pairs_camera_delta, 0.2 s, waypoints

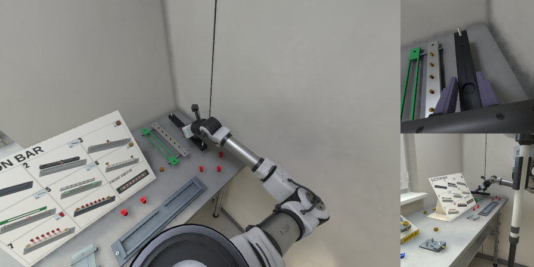R -74 -29 776, -50 -4 86, 79 -44 44, 32. Base. Head -9 46. Camera 598, 0 -70 -72

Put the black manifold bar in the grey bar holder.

position x=+11 y=+14 z=-49 rotation rx=+0.3 ry=-4.1 rz=-3.8 grip=-32 | base forward=+0 left=+0 turn_left=+0.0
